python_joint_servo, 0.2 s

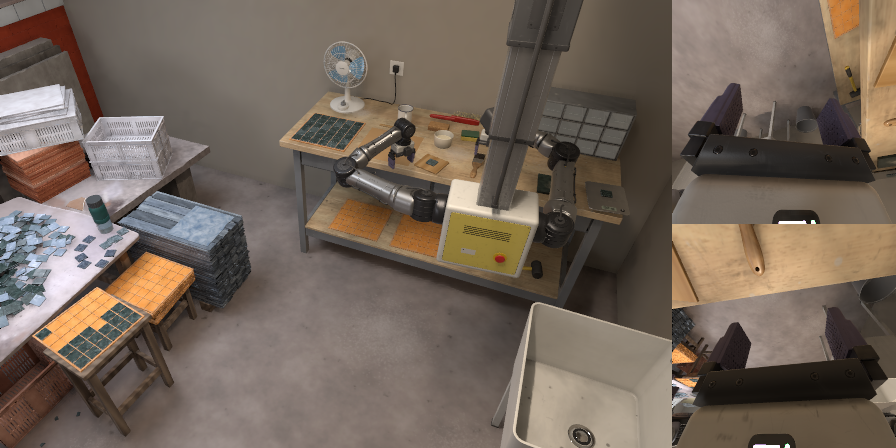R joints 102 8 -88 72 -80 97 -111, 572 25 1049, 0 0 -100, -7 -100 0, 94. L joints 79 72 -61 114 94 -108 89, 433 397 1017, 0 1 -100, 73 -68 0, 94. Torso joints 241. Base. Camera -1394 125 2222, 72 23 -65, 30 -95 -1
right.servo_j([1.780, 0.137, -1.541, 1.252, -1.392, 1.689, -1.943])
right.gripper.move(0.094)
left.servo_j([1.379, 1.249, -1.068, 1.995, 1.643, -1.888, 1.558])
left.gripper.move(0.094)
torso.move(0.241)
base.move(0.000, 0.000, 0.000)

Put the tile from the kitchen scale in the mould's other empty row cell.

right.servo_j([1.774, 0.256, -1.549, 1.337, -1.395, 1.686, -1.830])
left.servo_j([1.384, 1.176, -1.074, 1.936, 1.613, -1.899, 1.451])
